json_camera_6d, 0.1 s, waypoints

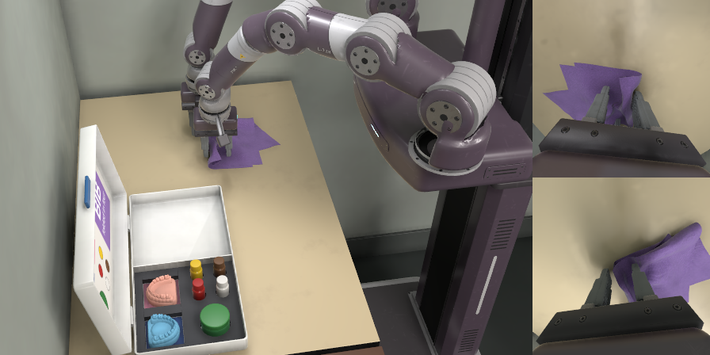R -150 -119 1716, -1 74 67, 100 -4 5, 38. L -114 -66 1655, -2 61 79, -100 4 -5, 42. Base. Camera 1088, 0 -74 -67
{"right": {"position": [-0.150, -0.119, 1.716], "rotation": [-0.065, -0.671, 0.739, 0.998, -0.037, 0.055], "gripper": 0.038}, "left": {"position": [-0.114, -0.066, 1.655], "rotation": [0.061, 0.794, -0.605, -0.998, 0.037, -0.052], "gripper": 0.042}, "base": [0.000, 0.000, 0.000]}

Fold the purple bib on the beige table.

{"right": {"position": [-0.151, -0.128, 1.710], "rotation": [-0.067, -0.675, 0.735, 0.998, -0.036, 0.058], "gripper": 0.038}, "left": {"position": [-0.115, -0.071, 1.649], "rotation": [0.049, 0.797, -0.602, -0.999, 0.030, -0.041], "gripper": 0.042}, "base": [0.000, 0.000, 0.000]}
